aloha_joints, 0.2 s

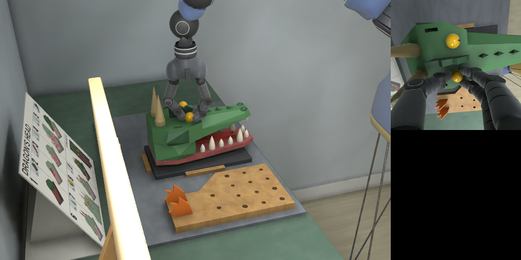R joints 125 26 -123 106 -67 26 -12, 746 -115 185, 0 0 -100, -100 3 0, 16, tips 0 -20 176, 15 18 178, -15 19 178. Torso joints 635. Base. Camera 870 1090 809, -10 -87 -49, -99 13 -3
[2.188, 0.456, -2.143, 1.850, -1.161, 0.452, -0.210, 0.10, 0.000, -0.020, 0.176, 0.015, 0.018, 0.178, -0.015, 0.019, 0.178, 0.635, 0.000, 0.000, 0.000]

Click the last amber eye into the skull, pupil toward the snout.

[2.209, 0.450, -2.148, 1.848, -1.159, 0.472, -0.209, 0.02, 0.000, -0.019, 0.176, 0.015, 0.017, 0.178, -0.015, 0.018, 0.178, 0.634, 0.000, 0.000, 0.000]
